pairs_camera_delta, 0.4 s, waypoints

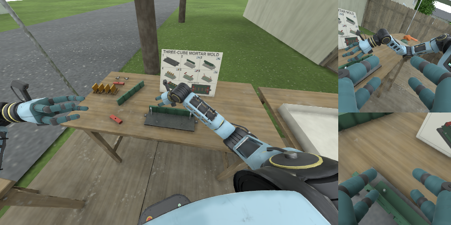R -34 -79 687, -38 2 92, 84 -41 36, 50, tips 18 -33 131, 19 34 131, -19 33 131, -19 -33 131. L -294 -17 361, 98 -11 19, 22 43 -88, 44, tips 19 30 131, 19 -30 131, -19 -30 131, -19 30 131. Base. Camera 561, 0 -67 -75

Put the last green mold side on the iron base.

R: position x=-38 y=-22 z=+17 rotation rx=+1.7 ry=+23.1 rz=+27.0 grip=+1 index index_x=+0 index_y=+1 index_z=+0 middle middle_x=+0 middle_y=+0 middle_z=+0 ring ring_x=+0 ring_y=-1 ring_z=+0 | L: position x=+0 y=+0 z=+0 rotation rx=+0.1 ry=+0.0 rz=+0.0 grip=-1 thumb thumb_x=+0 thumb_y=+0 thumb_z=-1 index index_x=+0 index_y=+0 index_z=+0 middle middle_x=+0 middle_y=+0 middle_z=+0 ring ring_x=+0 ring_y=+0 ring_z=+0
